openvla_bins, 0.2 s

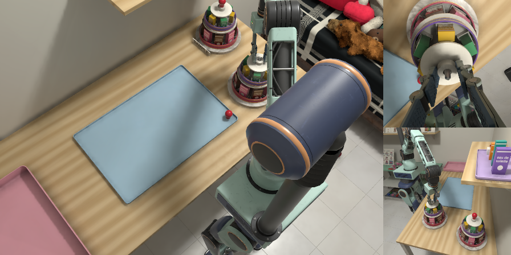R 272 -284 1501, 0 71 70, 99 -7 7, 33. Base. Camera 1374, 2 -49 -87

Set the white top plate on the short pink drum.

128 128 128 128 128 128 80 128 128 128
